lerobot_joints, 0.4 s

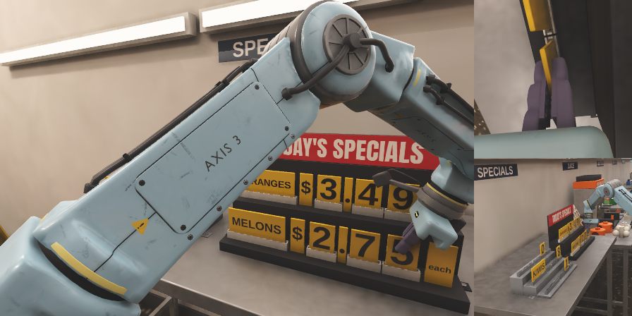R joints 29 50 -17 73 3 97 6, 551 -303 88, 0 45 -89, 100 0 0, 3. Torso joints 497. Base. Camera 30 -233 357, 87 44 -22, 44 -90 -3
{"j1.pos": 29.3, "j2.pos": 49.9, "j3.pos": -17.2, "j4.pos": 72.7, "j5.pos": 3.4, "j6.pos": 96.6, "j7.pos": 6.3, "grip.pos": 4, "t1.pos": 496.9, "forward.pos": 0.0, "left.pos": 0.0, "turn_left.pos": 0.0}

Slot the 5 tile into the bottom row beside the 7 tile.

{"j1.pos": 29.3, "j2.pos": 50.1, "j3.pos": -17.1, "j4.pos": 72.3, "j5.pos": 3.3, "j6.pos": 96.9, "j7.pos": 6.4, "grip.pos": 26, "t1.pos": 497.0, "forward.pos": 0.0, "left.pos": -0.2, "turn_left.pos": 0.0}
